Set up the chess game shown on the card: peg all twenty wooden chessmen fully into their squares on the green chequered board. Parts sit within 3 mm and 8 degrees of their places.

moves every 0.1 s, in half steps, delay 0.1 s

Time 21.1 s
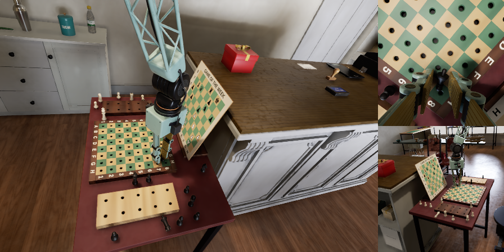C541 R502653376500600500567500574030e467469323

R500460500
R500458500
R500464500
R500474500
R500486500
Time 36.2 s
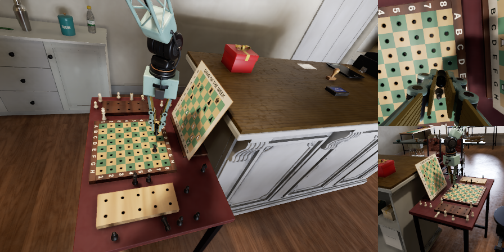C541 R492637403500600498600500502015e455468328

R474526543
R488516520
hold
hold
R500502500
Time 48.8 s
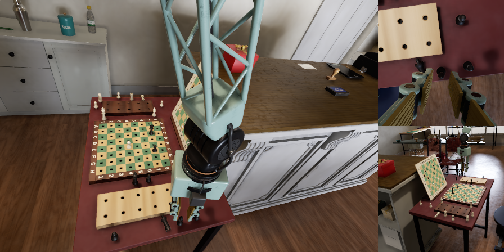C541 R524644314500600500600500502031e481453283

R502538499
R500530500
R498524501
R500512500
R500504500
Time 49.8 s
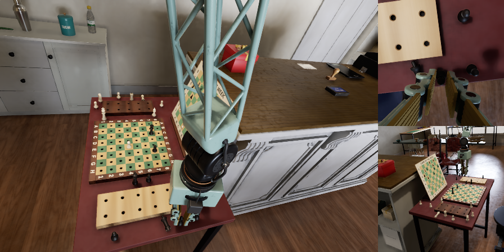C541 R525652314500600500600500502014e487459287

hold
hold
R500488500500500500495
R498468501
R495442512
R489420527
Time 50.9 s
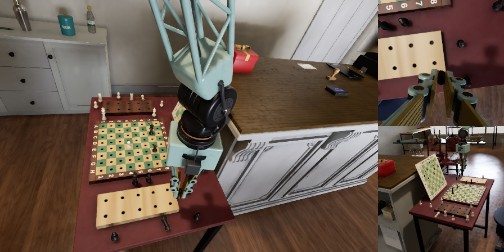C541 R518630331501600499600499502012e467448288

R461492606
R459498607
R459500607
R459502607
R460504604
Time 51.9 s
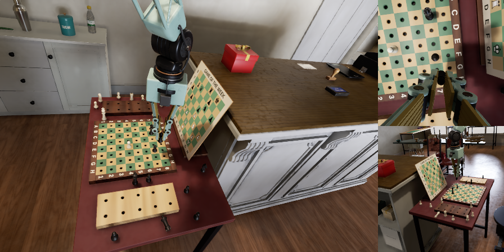C541 R497627386500600498600500502012e455459318

R461504606
R461506603
R463510602
R468514587
R476520562
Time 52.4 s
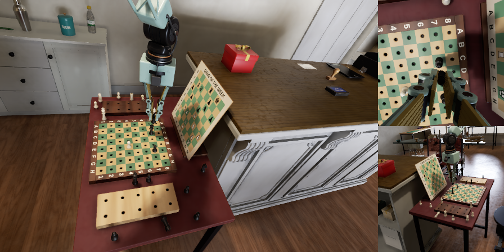C541 R488628410500600498600500502012e450467330

R487516537
R494510515
R500504503
hold
hold
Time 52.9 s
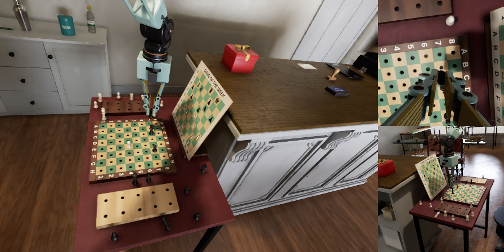C541 R485631419500600500600500502012e449471335

R502522499
R502546499
R501568502
R500572500
R500560500
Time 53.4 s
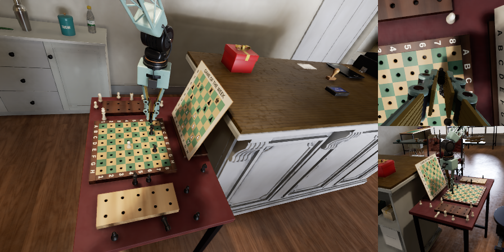C541 R485641419500600499600500502012e452477341

R500540500
R500526500
R500524500
R500518500
hold
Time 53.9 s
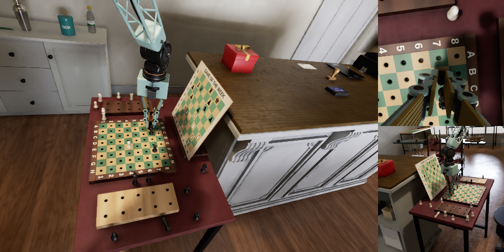C541 R485650419500600500600500502012e453481343

hold
R500508500500500500510
R500504500
R500502500
R500498500
R500480500
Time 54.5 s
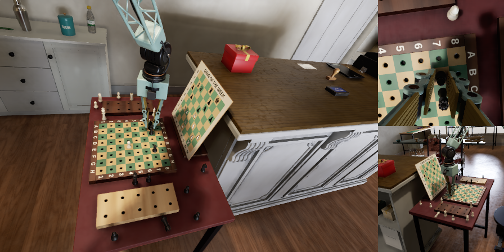C541 R485650419500600500600500502023e453481343

R500462500
R500450503
R502450512
R508468540497506500500
R512484571497510500507
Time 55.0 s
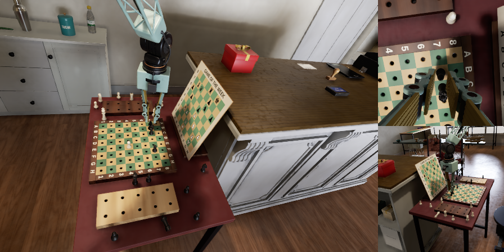C541 R485640421500600500600500502022e451477340

R513498593498512501500
R514502601500514500500
R514504603502514499500
R515508605503514497500
R517510604504514499500
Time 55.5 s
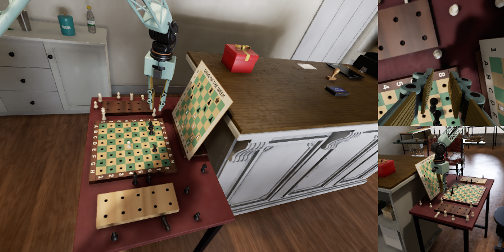C541 R489639445500600498599500490029e453494355

R515516602504514499500
R514524598504512499500
R512530589504512499500
R511532566506510498500
R506528542
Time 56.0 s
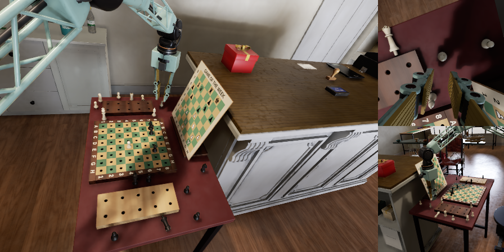C541 R493643470499600497598500478029e455519369

R504514520
R502508509
hold
hold
R500516500500502500492
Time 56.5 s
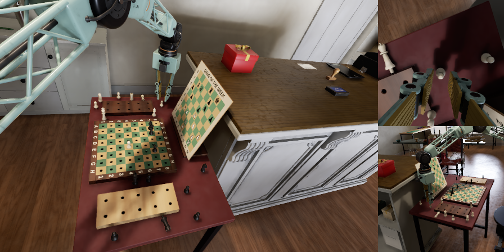C541 R493646474500600500597500477029e455521370

R499532498
R500538500500500500500
R500528500
R500514500
R500508500
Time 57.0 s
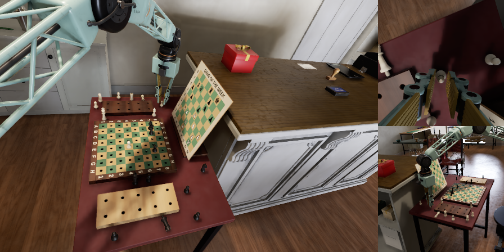C541 R493653474500600500597500476021e456524371

hold
R500500500500500500489
hold
hold
hold
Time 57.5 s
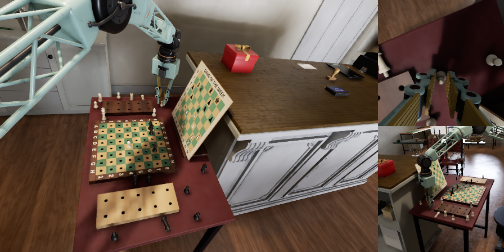C541 R493653473500600500597500476012e456524371

R500498500500500500495
R499480498
R495460494
R478452474500500500504
R458460449
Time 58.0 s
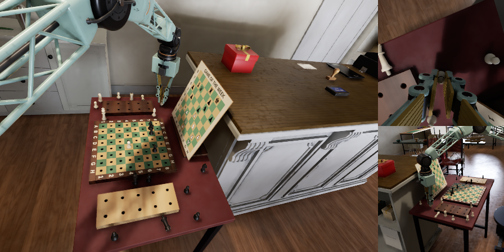C541 R493649473500600500597500476011e455522370

R440476428
R435488416498500501500
R434498409
R437498407
R442498405
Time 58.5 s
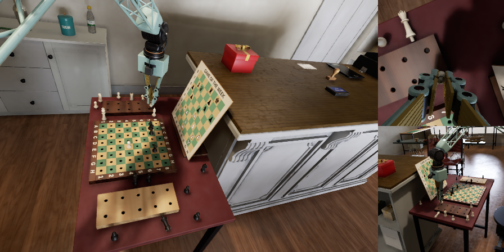C541 R478644455501600502597499476011e446496358

R445500403
R448500400
R450500401
R455500400
R458500397
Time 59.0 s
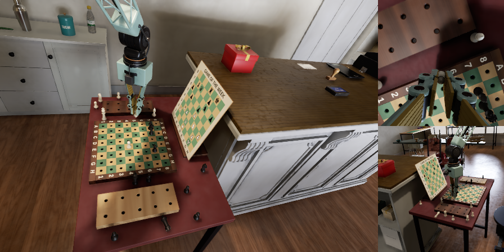C541 R463644426501600502597500476011e438475343

R462498399
R467500405
R477502426
R486500449
R495500475
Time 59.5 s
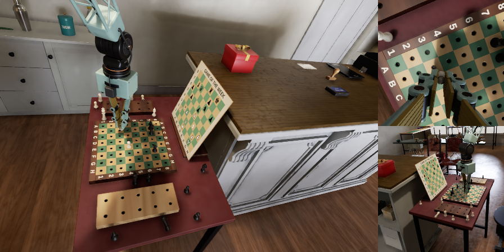C541 R454644403501600502597500476011e434464333

R499500493
hold
hold
hold
hold
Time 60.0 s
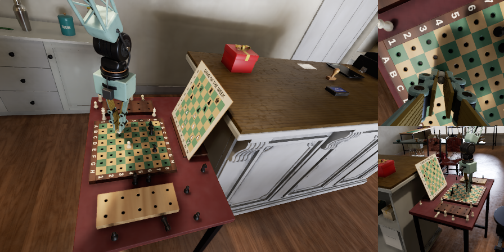C541 R453644401500600500597500476011e434465333

R501514502
R501526502
R501532502
R500526500
R500522500
R500522500
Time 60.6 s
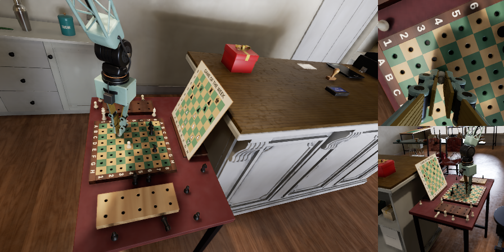C541 R454650401500600500597500476011e435468337

hold
R500514500
hold
hold
R500508500500500500510
R500502500500500500509
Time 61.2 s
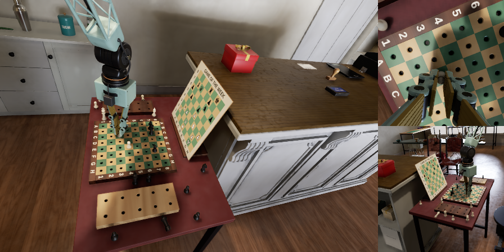C541 R454651401500600500597500477011e435469337

hold
R500498500
R500480500
R500462500
R498452504
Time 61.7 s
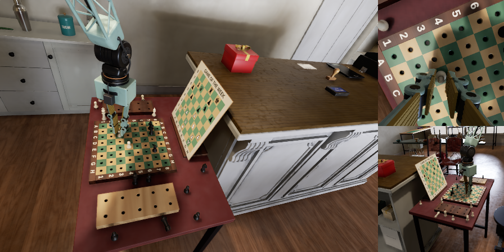C541 R454648401500600500597500477020e435468337

R497456513
R488468539
R480484569500500500509
R474498590
R471502600
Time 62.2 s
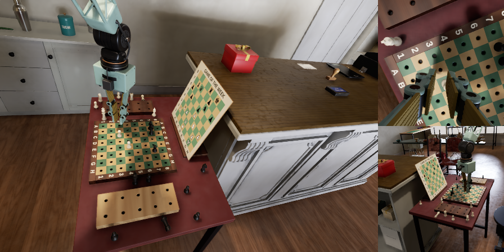C541 R451640411500600500597500476021e432465335

R471502603
R470502604
R470502604
R470502604
R471504603
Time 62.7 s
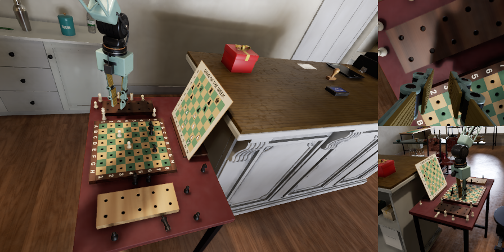C541 R442640441500600498597499476030e426481352

R471504603
R470506601
R471510603
R473518598
R474524590
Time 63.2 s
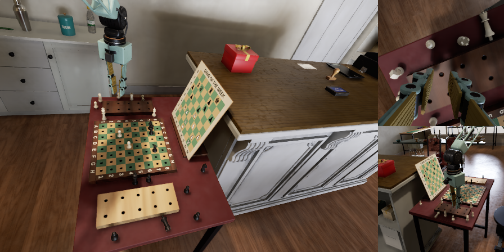C541 R435641467500600498597499476029e422500366

R480526566
R489524543
R495516519
R498506507
hold
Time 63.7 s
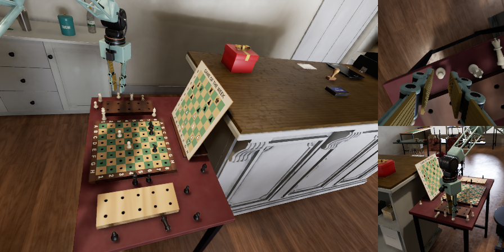C541 R432646477500600499597500476030e420510372

hold
R500518500500500500492
R500532503
R500540503
R500530500
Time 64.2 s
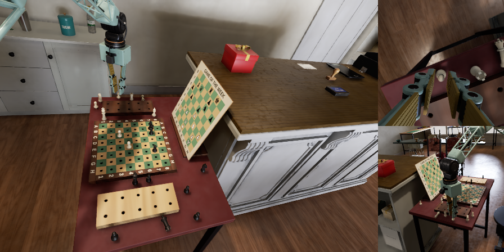C541 R432650477500600499597500476021e420511373

R499516498
hold
hold
R501498502500500500488
hold
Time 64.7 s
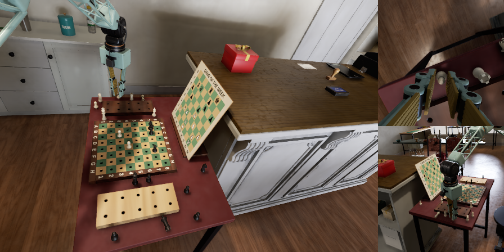C541 R432653477500600500597500476021e420513374

hold
hold
R500498500502500499495
R500482500
R502464496
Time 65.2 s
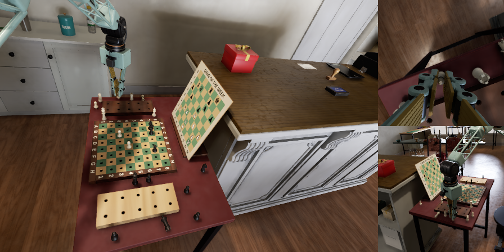C541 R432653477501600500597499476011e420513374

R511454475
R521460451498500501500
R529474426
R533488409
R530498402
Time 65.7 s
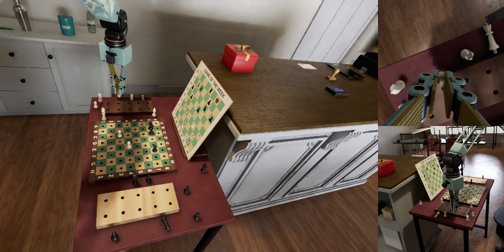C541 R437644466500600501597500477011e422500366

R524498401
R517500399
R515500396
R508500397
R502500399
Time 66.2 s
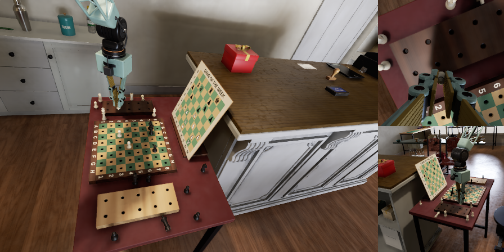C541 R442644436500600502597500477011e426479350

R497500403
R494500411
R493500433
R495500454
R496500477
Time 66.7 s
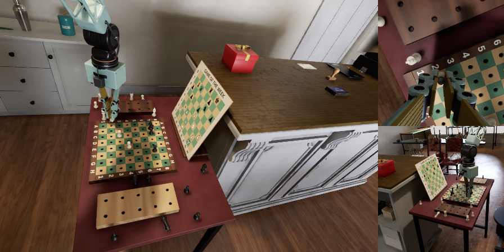C541 R441644417501600502597500477011e426470341

hold
hold
hold
R501514502
R500526500
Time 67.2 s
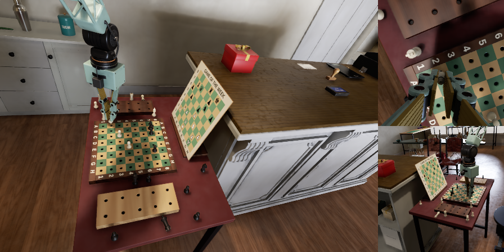C541 R440645415500600500597500476011e426470341

R500532500
R500526500
R500522500
R500522500
R500516500
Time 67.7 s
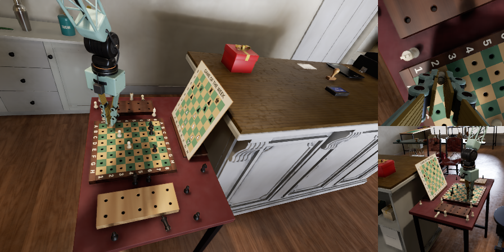C541 R440651415500600500597500476011e427473344

hold
hold
R500508500500500500510
R500504500500500500509
R500502500
R500496500
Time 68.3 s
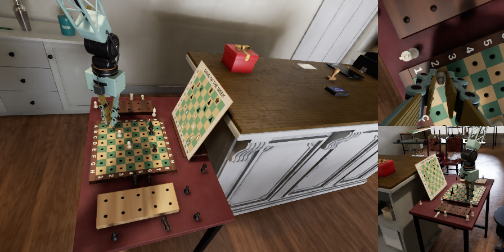C541 R440651415500600500597500476021e427473344

R500478500
R500458500
R498436501
R495430507
R478448526
